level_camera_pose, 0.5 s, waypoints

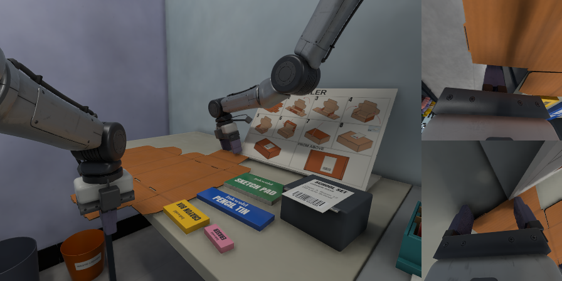R 88 234 843, 28 95 -9, 36 -20 -91, 79. L -203 268 386, 0 100 0, 79 0 61, 0. Base. Camera 260, 0 23 97, 100 -1 0
R522559461528595491536480409079 L449567346500600500579500561000 B500500500

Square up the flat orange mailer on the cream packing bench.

R524563459524597496549485414073 L449567347500600500579500561000
